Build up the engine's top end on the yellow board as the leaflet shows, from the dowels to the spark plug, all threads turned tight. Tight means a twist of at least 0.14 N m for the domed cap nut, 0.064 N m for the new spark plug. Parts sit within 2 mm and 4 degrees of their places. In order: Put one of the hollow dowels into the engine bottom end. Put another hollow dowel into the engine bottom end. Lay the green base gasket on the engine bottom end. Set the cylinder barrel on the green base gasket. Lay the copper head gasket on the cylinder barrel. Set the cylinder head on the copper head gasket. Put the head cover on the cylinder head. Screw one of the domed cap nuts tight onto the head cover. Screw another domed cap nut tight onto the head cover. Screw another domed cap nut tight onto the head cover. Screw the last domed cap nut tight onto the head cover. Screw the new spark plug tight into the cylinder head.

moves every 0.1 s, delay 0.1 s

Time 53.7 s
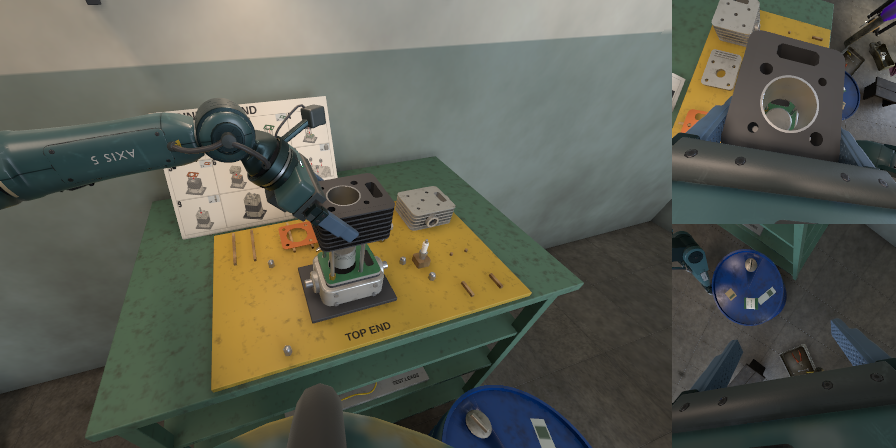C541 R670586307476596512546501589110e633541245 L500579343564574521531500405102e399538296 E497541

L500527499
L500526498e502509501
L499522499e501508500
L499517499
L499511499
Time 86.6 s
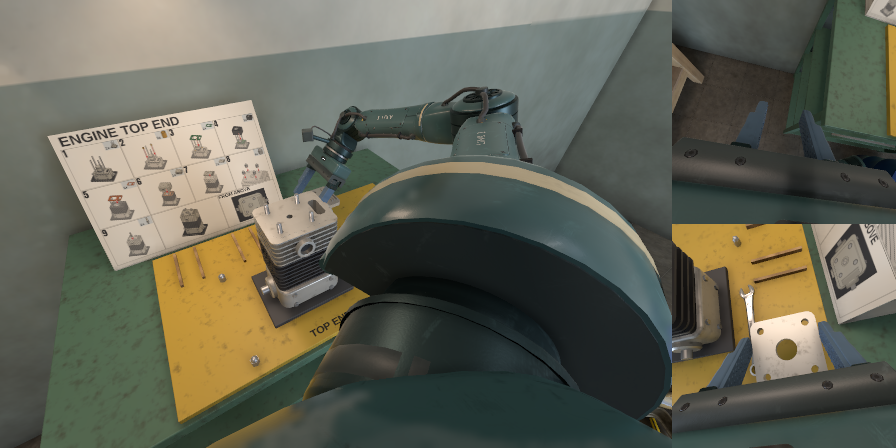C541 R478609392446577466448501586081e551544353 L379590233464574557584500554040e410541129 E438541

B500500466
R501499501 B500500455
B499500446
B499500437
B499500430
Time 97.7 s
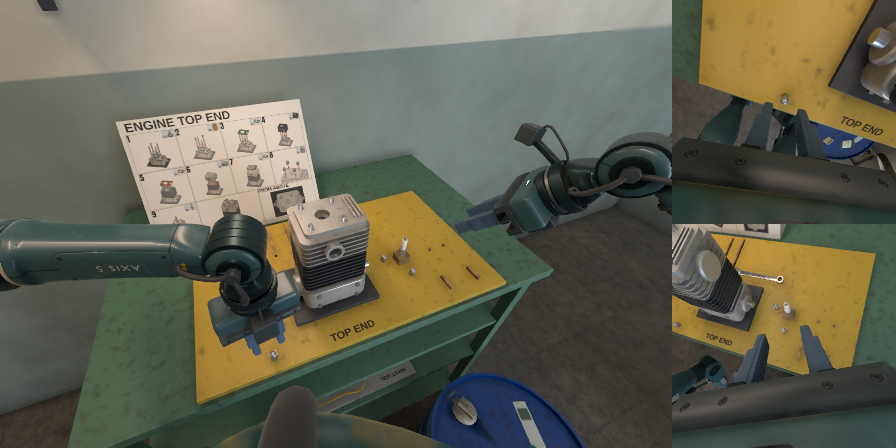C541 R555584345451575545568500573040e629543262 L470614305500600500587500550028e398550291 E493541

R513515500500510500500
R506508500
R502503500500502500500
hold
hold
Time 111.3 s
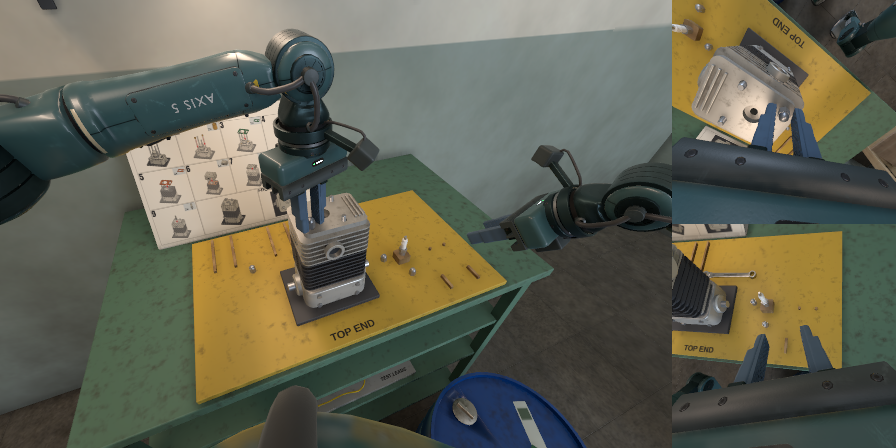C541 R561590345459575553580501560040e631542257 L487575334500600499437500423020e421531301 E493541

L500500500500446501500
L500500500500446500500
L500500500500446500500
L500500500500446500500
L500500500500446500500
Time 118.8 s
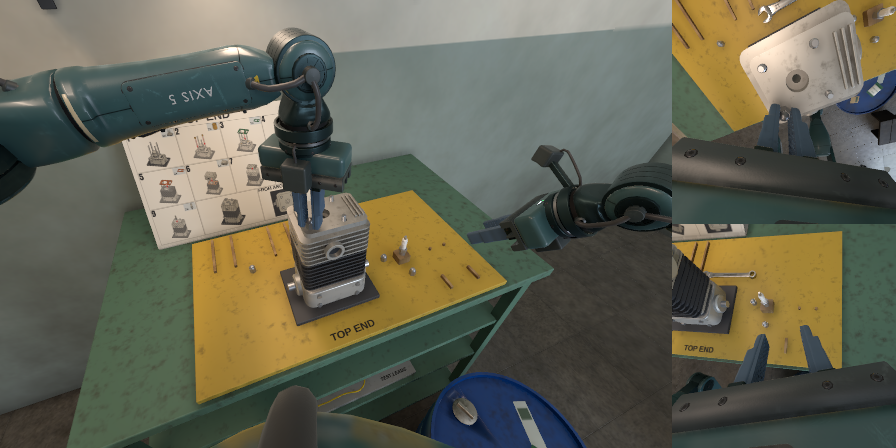C541 R561590345459575553580501560040e631542257 L487575334500600500594500465012e421527301 E493541

L500500500499555500500
L500500500499555500500
L500500500500554500500
L500500500500555499500
L500500500499555499500
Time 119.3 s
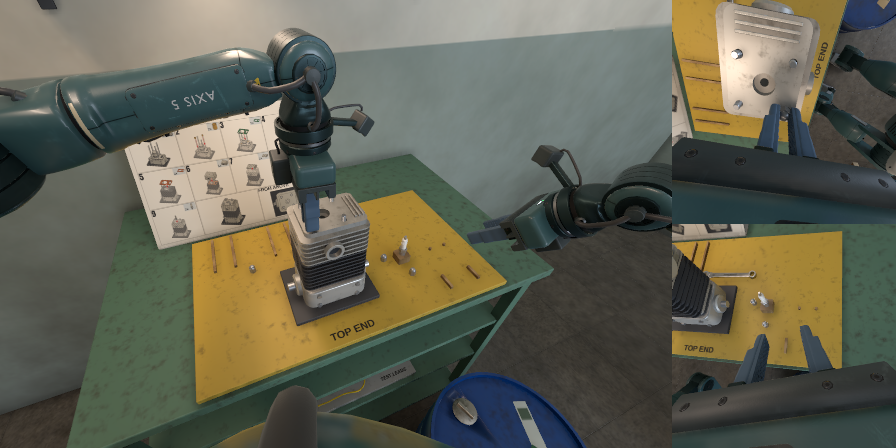C541 R561590345459575553580501560040e631542257 L487575334500600500522500402012e422530301 E493541

L500500500499555500500
L500500500500554500500
L500500500500554500500
L500500500500555500500
L500500500500555500500
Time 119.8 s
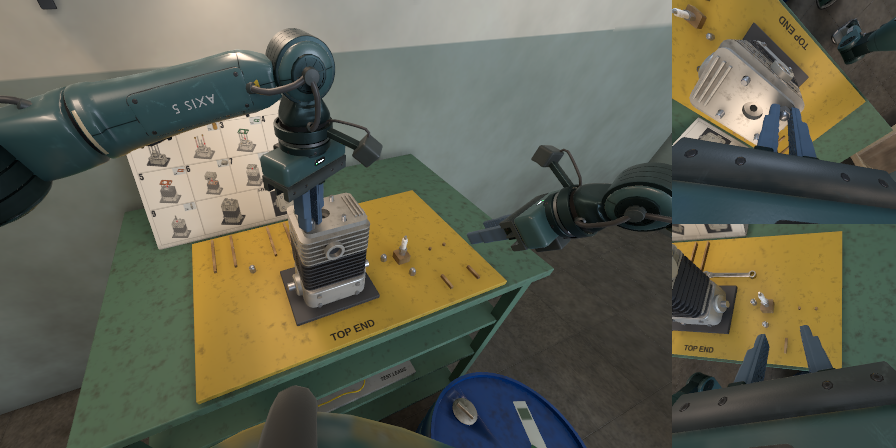C541 R561590345459575553580501560040e631542257 L487575334500600500430500428012e422532301 E493541

L500500500499555500500
L500500500499555500500
L500500500499555500500
L500500500500551500500
L500500500500533500500
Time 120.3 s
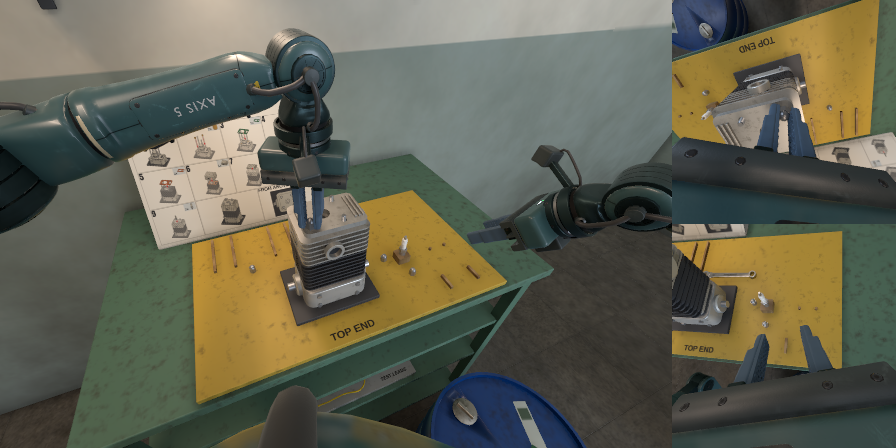C541 R561590345459575553580501560040e631542257 L487575334500600500404500528012e422534302 E493541

hold
hold
hold
L500500500500498500510
L500500500500495500508
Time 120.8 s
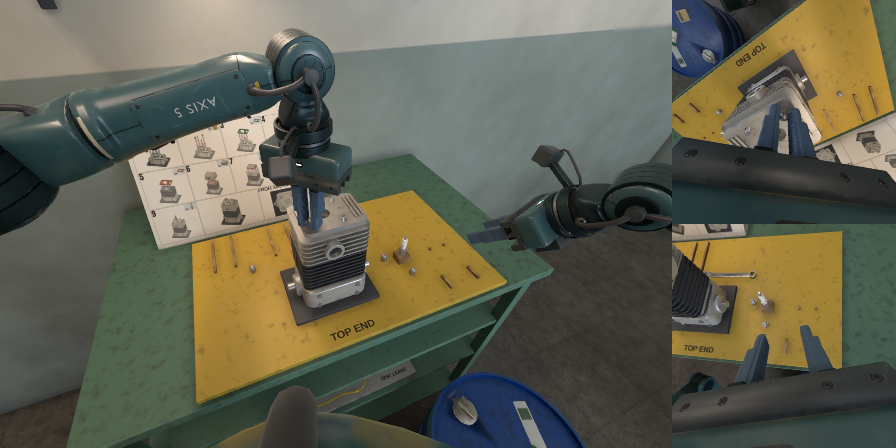C541 R561590345459575553580501560040e631542257 L487575334500600500407500538013e422534302 E493541

L500500500500488500500
L500500500500480500500
L500500500500466500500
L500500500500454500500
L500500500500448500500
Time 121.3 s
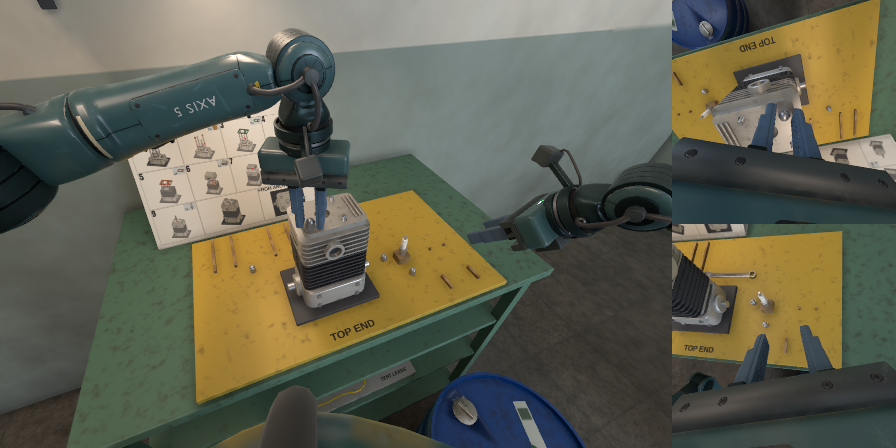C541 R561590345459575553580501560040e631542257 L487575334500600499400500499020e422534302 E493541

L500500500500446500500
L500500500500446500500
L500500500501446500500e499493499
L500500500501446500500
L500499500500446500500
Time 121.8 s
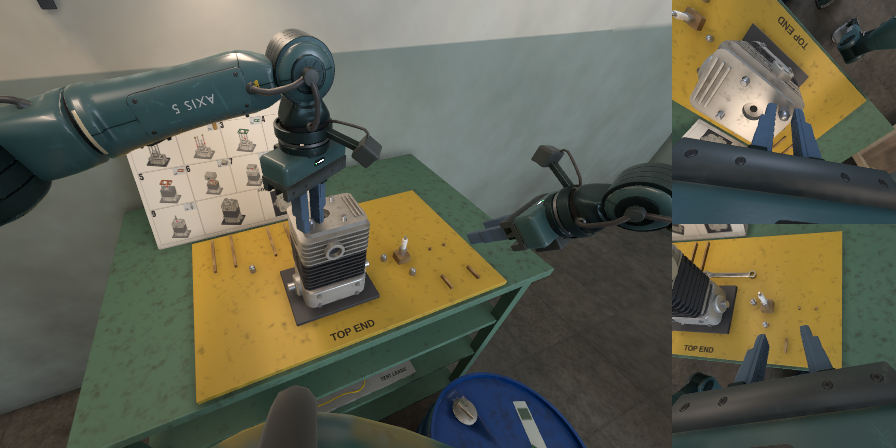C541 R561590345459575553580501560040e631542257 L487575334500600500445500417020e421532301 E493541

L500500500500447500500
L500500500500446500500
L500500500500446500500
L500500500500446500500
L500500500500447500500
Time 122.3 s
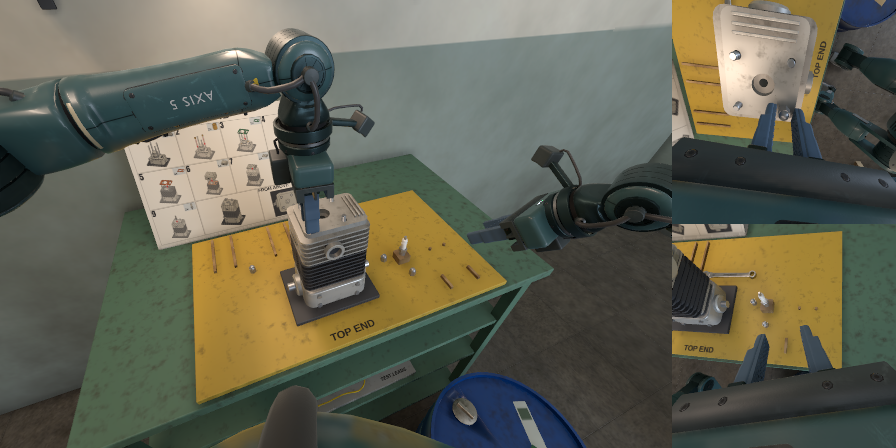C541 R561590345459575553580501560040e631542257 L487575334500600499538499408020e421530301 E493541

L500499500500447501500
L500499500500446501500
L500500500501446500500
L500501500501446500500
L500500500500446500500
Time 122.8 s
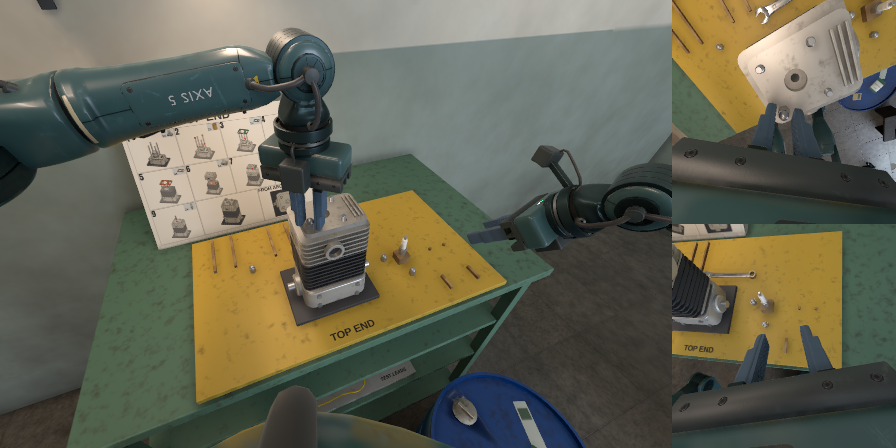C541 R561590345459575553580501560040e631542257 L487575334500600500598500480020e421528301 E493541

L500500500500446500500
L500500500500450500487
L500500500500466500500
hold
L500500500500504500500
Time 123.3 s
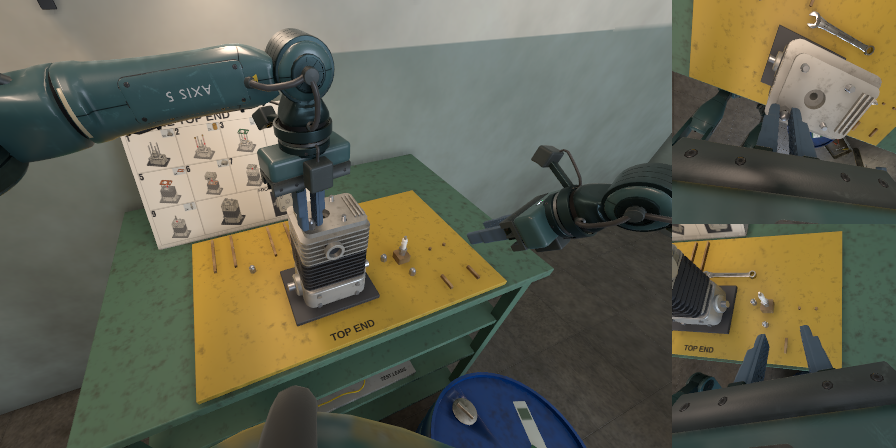C541 R561590345459575553580501560040e631542257 L487575334500600499583500555012e421526300 E493541

L500500500500518500500
L500500500500534500500
L500500500500547500500
L500500500500553500500
L500500500500555500500
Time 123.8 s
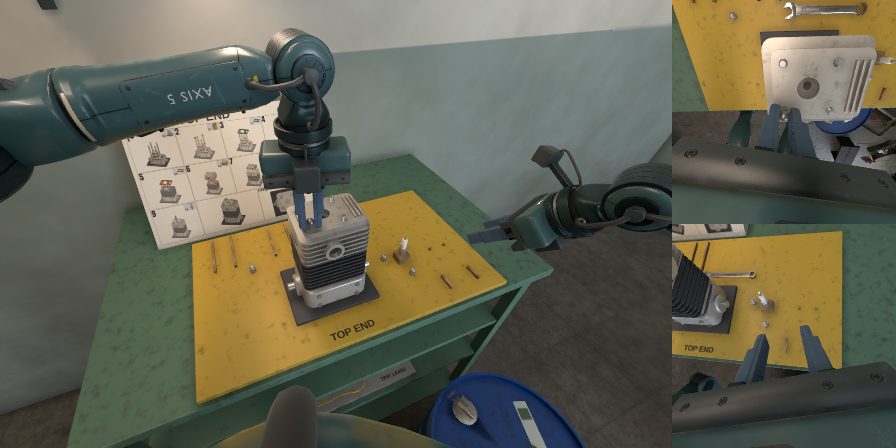C541 R561590345459575553580501560040e631542257 L487575334500600499600500504012e421527301 E493541

L500500500500555500500
L500500500500555500500
L500500500500555500500
L500500500500555500500
L500500500499554500500
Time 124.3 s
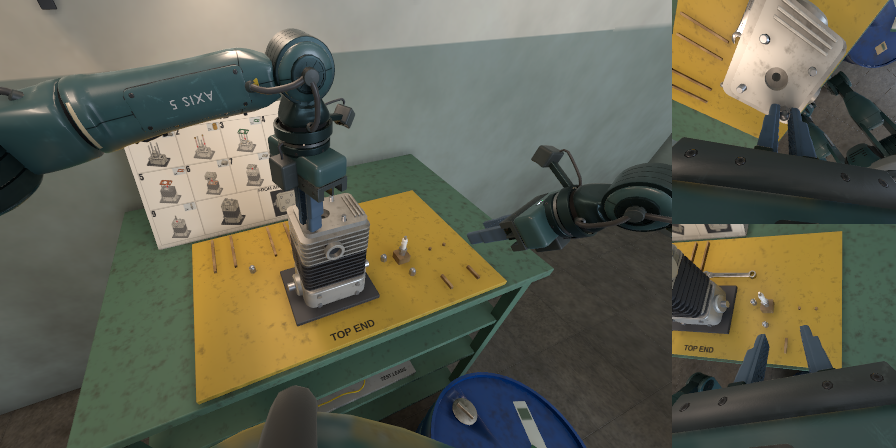C541 R561590345459575553580501560040e631542257 L487575334500600500558500418012e421530301 E493541

L500500500499555500500
L500500500500555500500
L500500500500555500500
L500500500500554500500
L500500500499555500500
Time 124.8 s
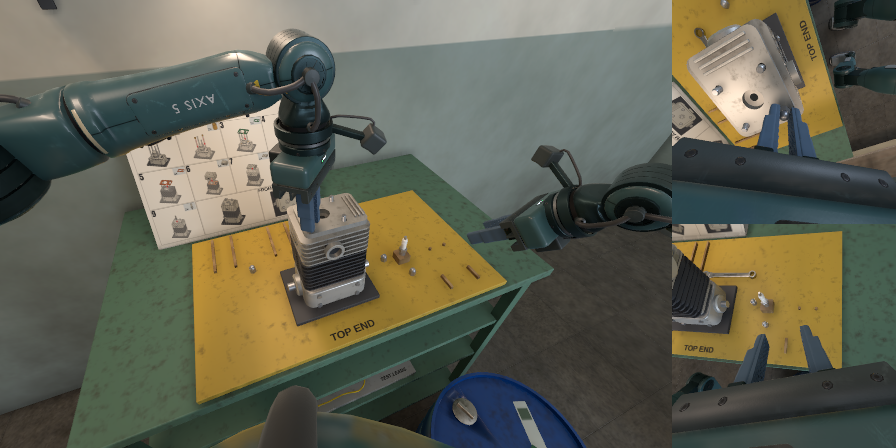C541 R561590345459575553580501560040e631542257 L487575334500600500463500407012e421532301 E493541

L500500500499555500500
L500500500499555500500
L500500500500555499500
L500500500500554499500
L500500500500554500500
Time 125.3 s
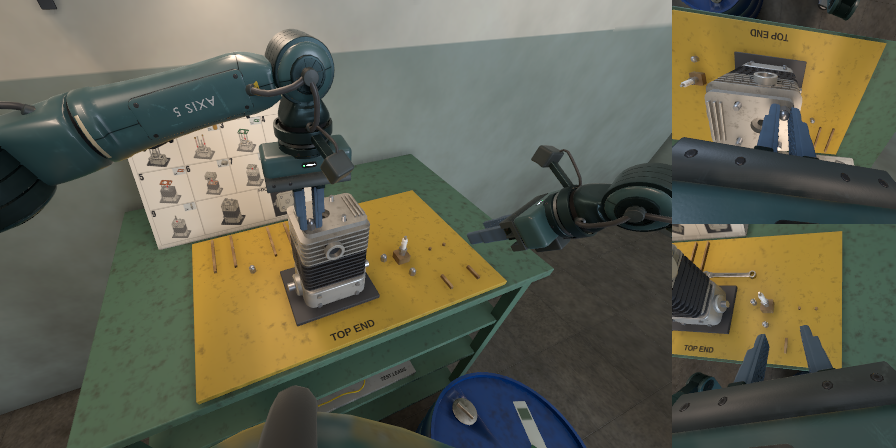C541 R561590345459575553580501560040e631542257 L487575334500600500402500480012e421533302 E493541

L500500500500551500500
L500500500500533500500
hold
hold
hold
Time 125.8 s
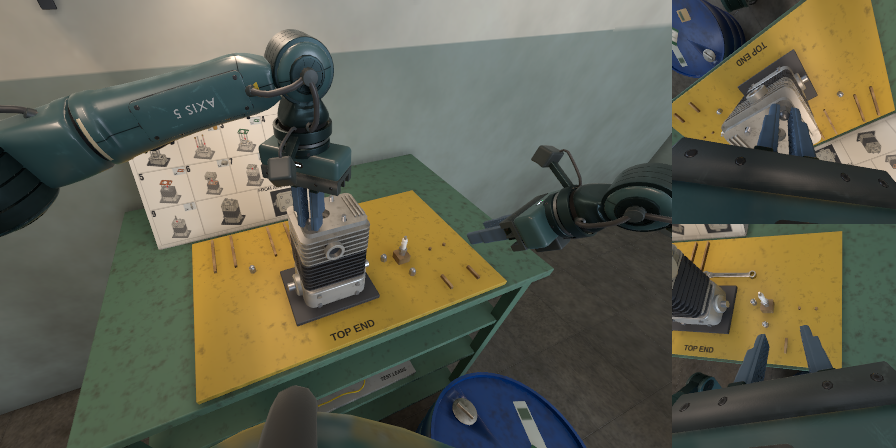C541 R561590345459575553580501560040e631542257 L487575334500600500407501538012e422534302 E493541

L500500500500498500510
L500500500500495500508
L500500500500489500500
L500500500500480500500
L500500500500466500500
L500500500500454500500
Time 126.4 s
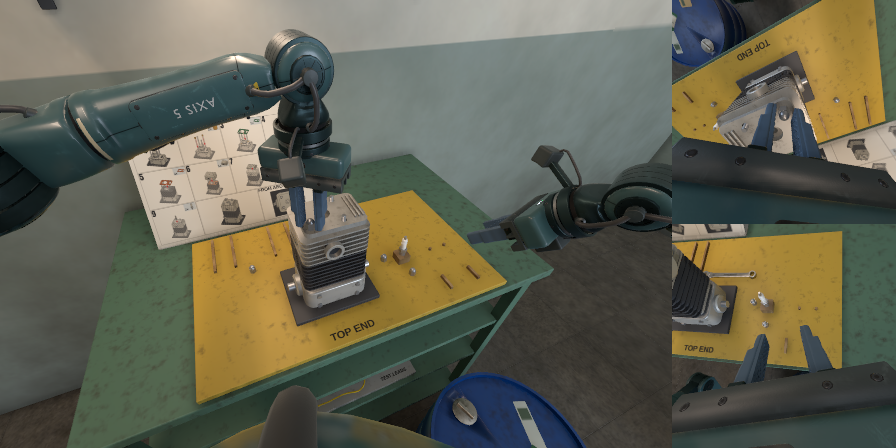C541 R561590345459575553580501560040e631542257 L487575334500600500402501522020e422534302 E493541

L500499500500448500500
L500499500500446500500e499494499
L500500500500446500500
L500500500500446500500
L499500500500446500500
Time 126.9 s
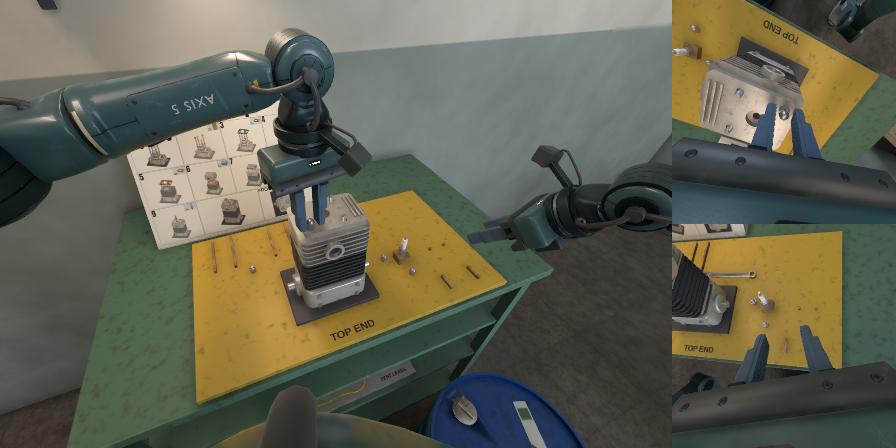C541 R561590345459575553580501560040e631542257 L487575334500600500423500437020e421532301 E493541

L499500500500446500500
L500500500500446500500
L500500500500446500500
L500500500500446500500
L500500500500447501500
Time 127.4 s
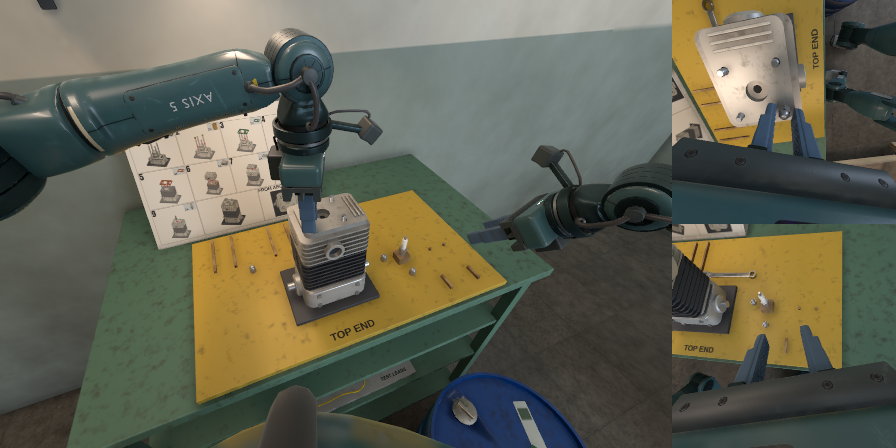C541 R561590345459575553580501560040e631542257 L487575334500600499510499400020e421531301 E493541

L500500500500446501500
L500500500500446500500
L500500500501446500500
L500500500501447500500e501491499
L501500500500447500500
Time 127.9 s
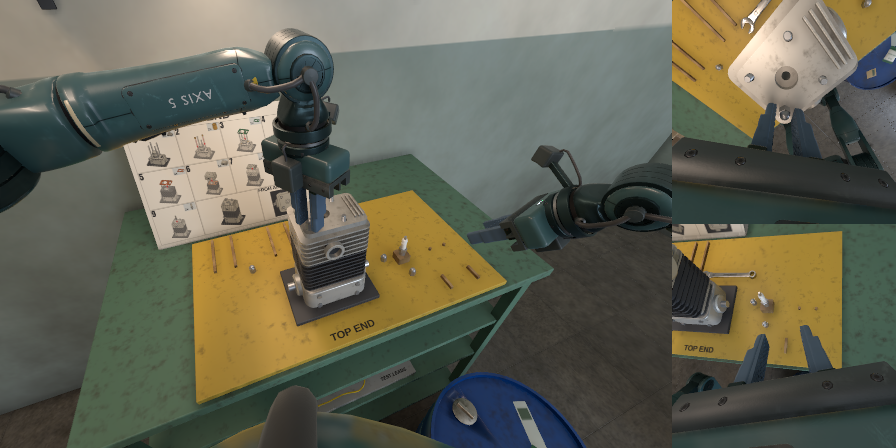C541 R561590345459575553580501560040e631542257 L487575334500600499588500452020e421529301 E493541

L500499500500446500500
L500500500500446500500
L500500500500450500487
L500500500500466500500
L500500500500485500500
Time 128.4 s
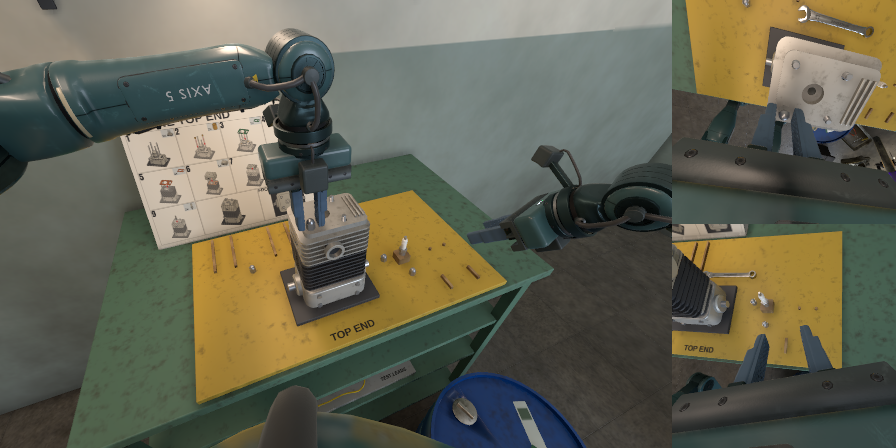C541 R561590345459575553580501560040e631542257 L487575334500600499590500544020e421525300 E493541

L500500500500504500500
L500500500500518500500
L500500500500534500500
L500500500500547500500
L500500500500554500500
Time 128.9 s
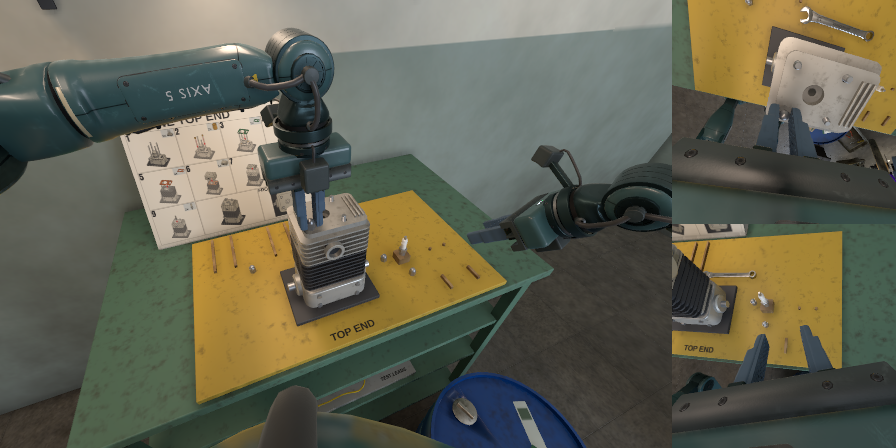C541 R561590345459575553580501560040e631542257 L487575334500600499595500533012e421526300 E493541

L500500500500555500500
L500500500500555500500
L500500500500555500500
L500500500500555500500
L500500500500554500500
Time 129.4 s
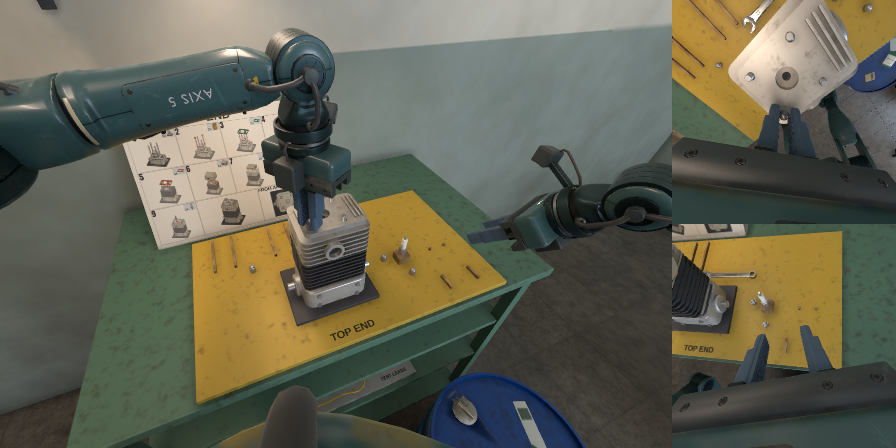C541 R561590345459575553580501560040e631542257 L487575334500600500579500439012e421529301 E493541

L500500500500554500500
L500500500499555500500
L500500500499555500500
L500500500500554500500
L500500500500555500500
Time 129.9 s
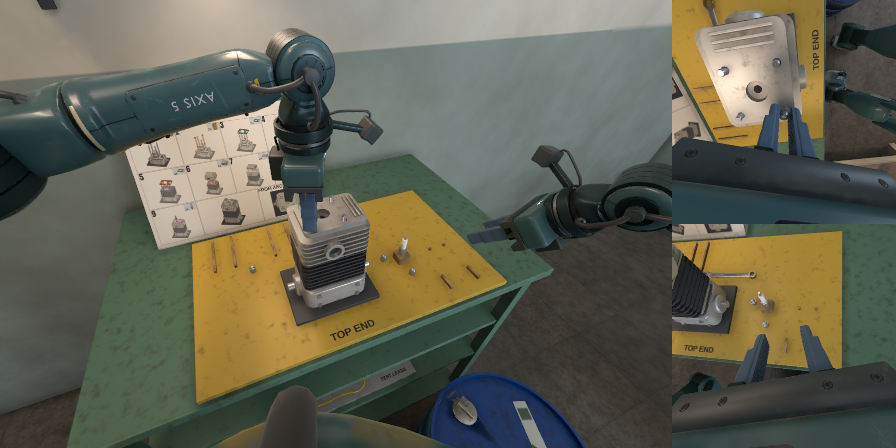C541 R561590345459575553580501560040e631542257 L487575334500600499492499400012e421531301 E493541

L500500500500555500500
L500500500499555500500
L500500500499555500500
L500500500499555499500
L500500500500555499500
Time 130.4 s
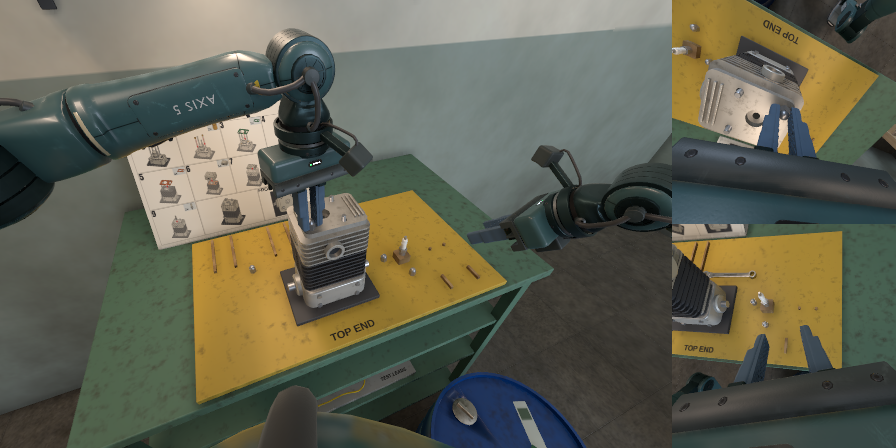C541 R561590345459575553580501560040e631542257 L487575334500600499412500452012e422533302 E493541

L500500500500555500500
L500500500500552500500
L500500500500535500500
hold
hold
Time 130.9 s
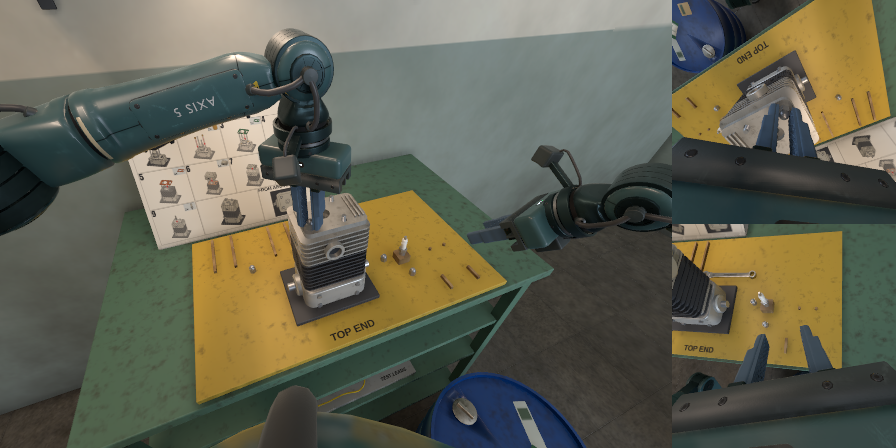C541 R561590345459575553580501560040e631542257 L487575334501600499407501536013e422534302 E493541

hold
L500500500500501500510
hold
hold
hold
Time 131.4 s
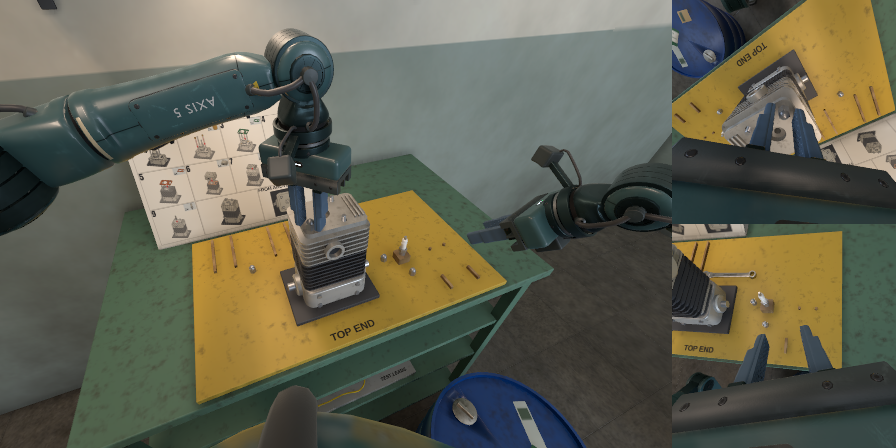C541 R561590345459575553580501560040e631542257 L487575334501600499408501538023e422534302 E493541

L499494500500499500500
L498484500500497500500e501487499
L495479502500492500504e498482497
L491482505500484500500e497484497
L484489509500476500500
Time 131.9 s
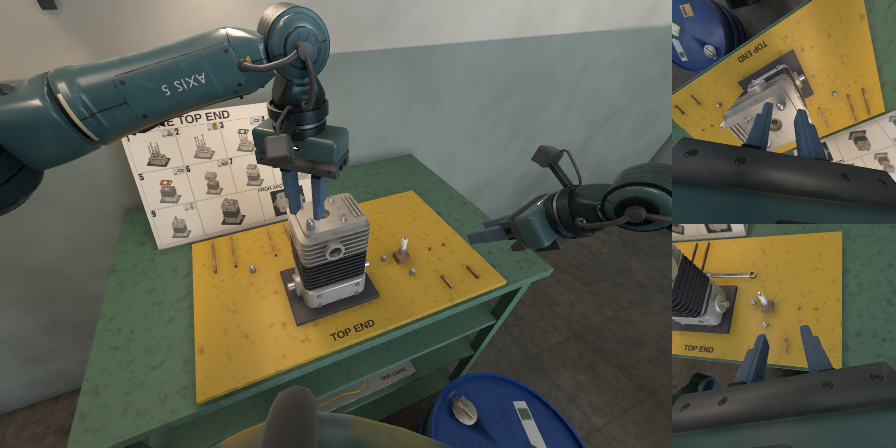C541 R561590345459575553580501560040e631542257 L486569334501600499405501531027e421530301 E493541

L476495513500470500500
L470502516500464500500
L466509518500458500500
L465518519500454500500
L466525519500453501500
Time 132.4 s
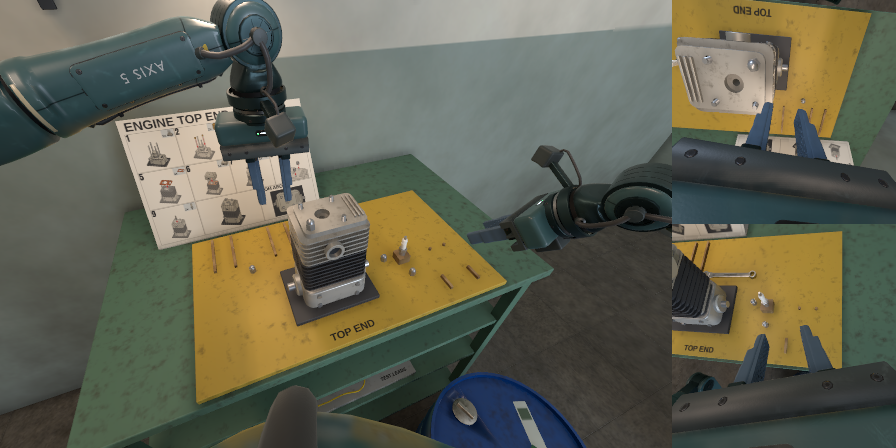C541 R561590345459575553580501560040e631542257 L471569342501600500405501467027e414528298 E493541

L468530517500452501500
L471534516500451500500
L476539513501451500500
L480542511501451501500
L484542509500452500500
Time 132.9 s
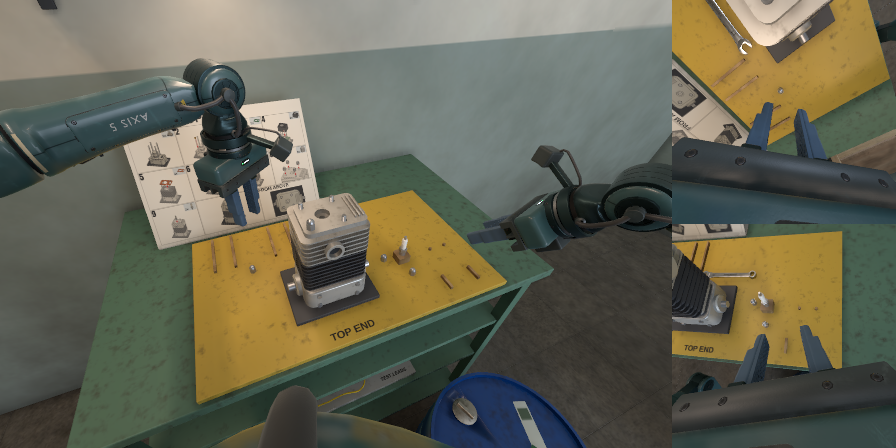C541 R562590345459575553580501560040e631542257 L456587350500600500465500406027e406536296 E493541

L488541506500455500500
L491538504501459500500
L494533503501464500500
L497528502500470500500
L499523501500476500500
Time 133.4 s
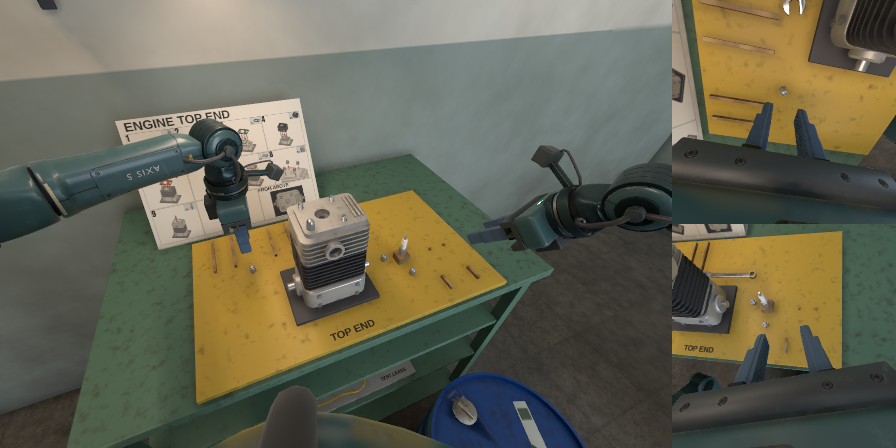C541 R562590345459575553580500560040e631542257 L451607353500600500539500408027e404546295 E493541

L499517501500482500500
L499512500500488500500
L500507500500493501500
hold
L500500500500499500500
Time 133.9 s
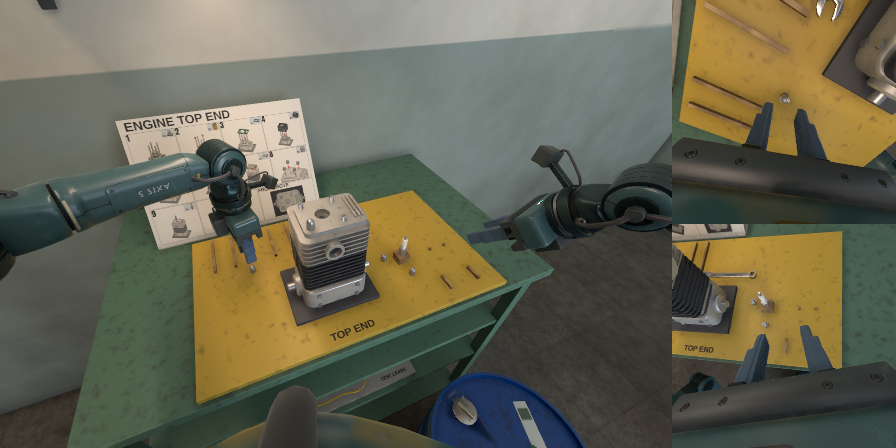C541 R561590345459575553580501560040e631542257 L451614353500600499561500420027e405550295 E493541

L500500500
hold
L501501500500498500500
L500504500500494500500
L500507500501489500500
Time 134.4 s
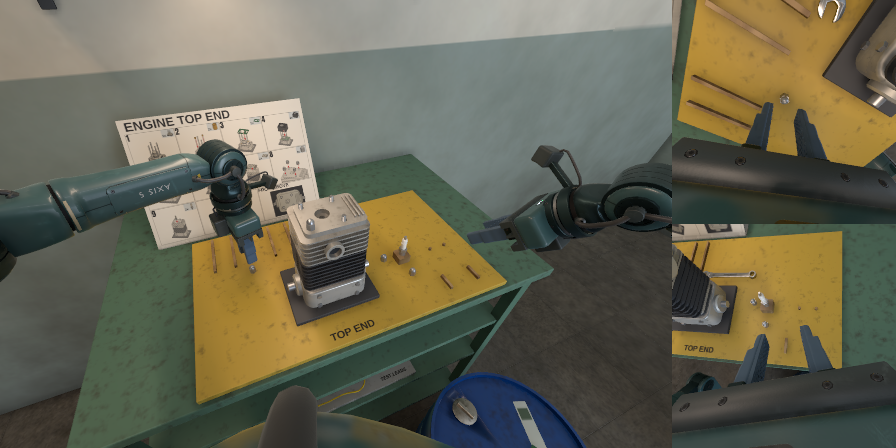C541 R561590345459575553580501560040e631542257 L451614353500600499563500422027e405550295 E493541

L501510499501485500500
L501511499500483500500
L501510500500483499500
L500511500500486499500
L500512500500491500500
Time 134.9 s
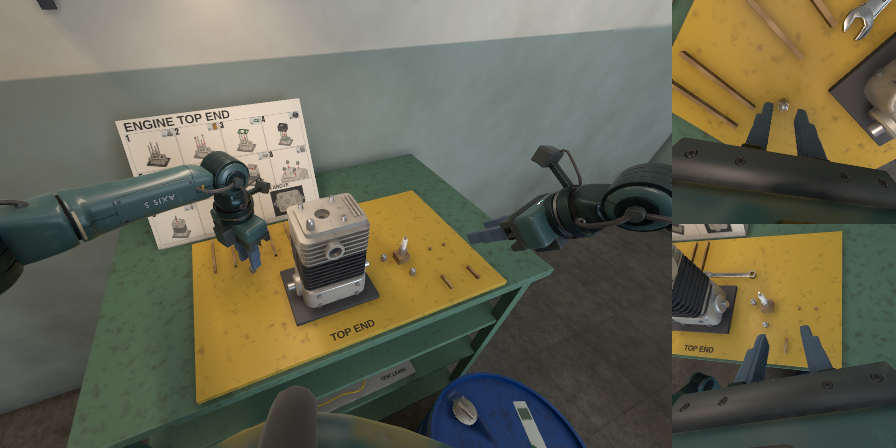C541 R561590345459575553580501560040e631542257 L451619353501600500582499442027e405553295 E493541

L500513500500496500500
L501513500
L500510500
hold
hold
